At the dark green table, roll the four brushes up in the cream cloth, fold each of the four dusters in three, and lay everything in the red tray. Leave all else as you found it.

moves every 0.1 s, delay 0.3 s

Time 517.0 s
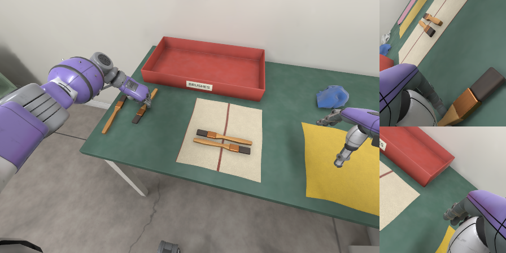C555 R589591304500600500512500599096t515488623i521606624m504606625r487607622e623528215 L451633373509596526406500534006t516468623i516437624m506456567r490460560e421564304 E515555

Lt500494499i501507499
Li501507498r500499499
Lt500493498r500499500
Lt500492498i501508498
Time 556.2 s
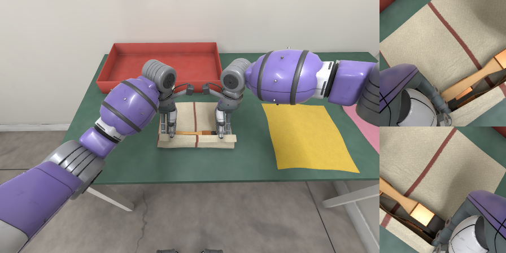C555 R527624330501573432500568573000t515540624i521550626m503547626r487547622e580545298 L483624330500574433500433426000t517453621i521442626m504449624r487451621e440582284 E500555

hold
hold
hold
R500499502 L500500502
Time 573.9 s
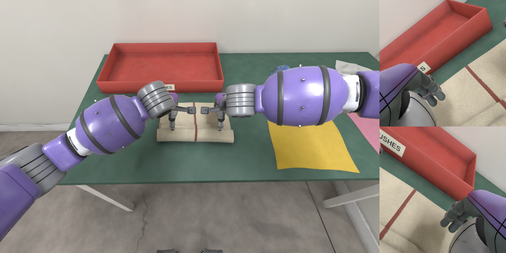C555 R526618344500600500501500600070t515504625i521589625m504589625r487590621e591541293 L484618345500600500499500400071t515496624i521411626m504411626r488410622e421579279 E500555

R502500521500499501500t500509500i500495500m500495500r500495500e493496505 L498500520t500491500i500511500m500506500r500505500
R502500521t500509500i500494500m500495500r500495500e494497504 L500499520500499500500t500492500i500506500m500505500r500505500
R502500521t500502499i500496499m500498499 L500500520t500498499i500503499m500503499r500503500
R502501521t500501500i500498500m500498500r500498500 L500502520t500494499i500505499m500504499
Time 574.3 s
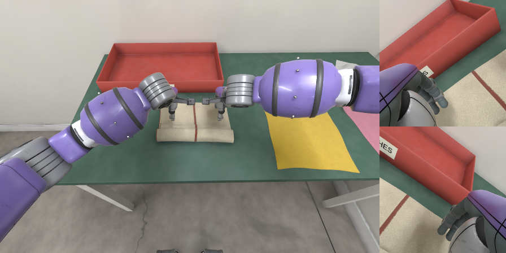C555 R527618353500600500501500600037t515519625i521571626m504571625r487571621e588540295 L484618353500600500500500400036t515480625i521428626m504430626r488428622e424577283 E500555

R501503520t500502500i500499500r500499500 L500504519t500501500i500501500m500501500
R500507518t500508499i500497500m500499500 L500508518t500496500i500502500m500501500
R501511517t500501500i500499500m500499500 L500511518t500500501i500498500m500499500
R501513516t500499500i500501500 L500512517i500498500
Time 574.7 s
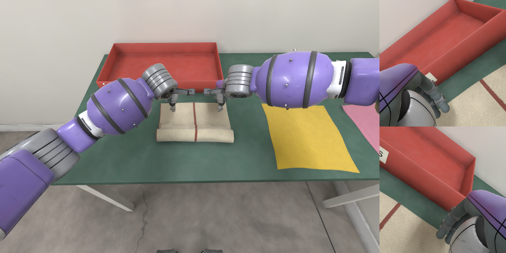C555 R528618361500600500501500600029t515524624i521567625m504568625r487568621e585540296 L484618361500600499501499400026t515475624i521434625m504433625r488431622e427576286 E500555

R500513514 L501513514t500501500
R500511513 L501512512
R500509509 L500509509
R500507506 L500506506
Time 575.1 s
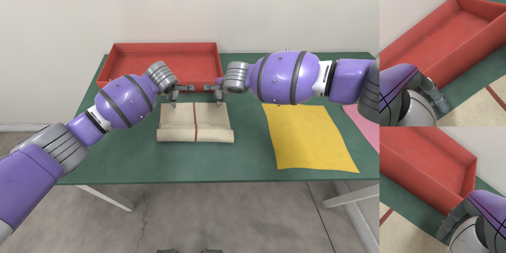C555 R528622369500600500500500600025t515527624i521567625m504567625r487568621e580543298 L484622368500600499501499400025t515473625i521434625m504433625r488432622e432575288 E500555

R500503503 L500503503
hold
hold
hold
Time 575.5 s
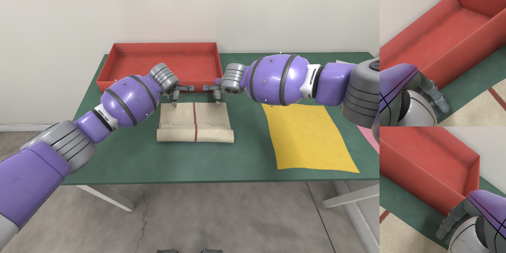C555 R528626373500600500500500600026t515526624i521568625m504567625r487568621e576546299 L484627373500600500501500400026t515474624i521433625m504433625r488432622e436574290 E500555

R500503500 L500502500
R501505501500499499500e497500501 L500505500
R500508502e495501501 L500508501
R500509502e496503501 L500509501
R500511501e496506500 L501509501e502499501
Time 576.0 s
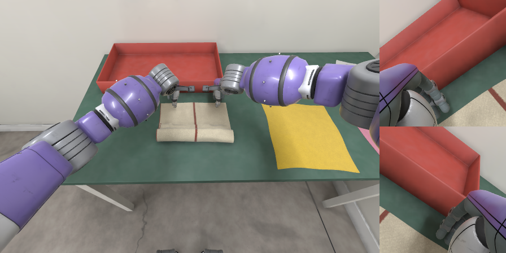C555 R528627373500600500500500600026t515526624i521568625m504567625r487568621e576546299 L484627373500600500501500400026t515474624i521433625m504433625r488432622e436574290 E500555

R500509501e497505499 L501508501
R500505502501499500500 L500504502
R500505501 L500506500500500501500
R500502501
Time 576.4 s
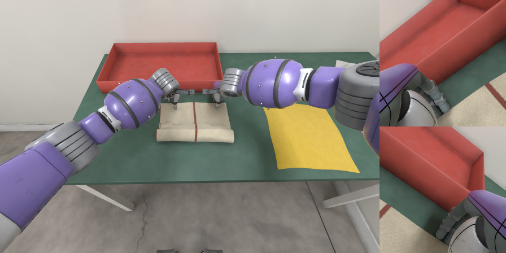C555 R528631374500600500500500600026t515526624i521568625m504567625r487568621e574548300 L484631373500600500501500400026t515474624i521433625m504433625r488432622e437575290 E500555

hold
hold
hold
hold
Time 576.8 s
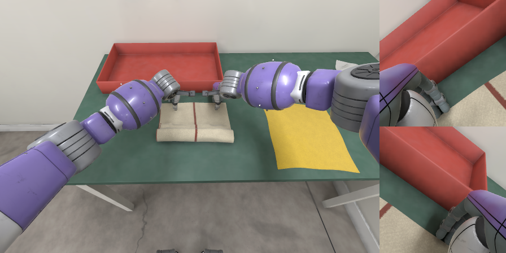C555 R528632374500600500499500600026t515526624i521568625m504567625r487568621e573549300 L484632373499600500501500400026t515474624i521433625m504433625r488432622e438575290 E500555

R500502500 L500502500
R500503500 L500503500
R500503500 L500503500
R500503500 L500503500
L500504500
hold
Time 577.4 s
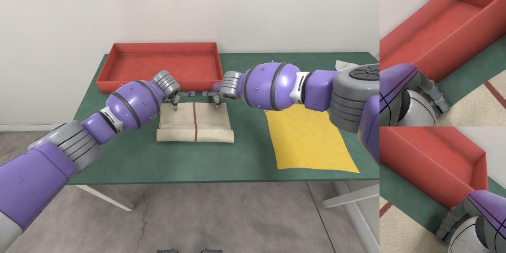C555 R528633374500600501499499600027t515526624i521568625m504567625r487568621e573549300 L484633374499600500501500400026t515474624i521433625m504433625r488432622e438575290 E500555

hold
R501503500t500504500i500495500m500496500r500495500 Lt500495500i500503500m500504500r500505500
hold
Rt500504500i500495500m500496500r500495500 L499503500i500503500m500504500r500506500
Rt500504500i500495500m500496500r500495500 Lt500496500i500503500m500504500r500506500
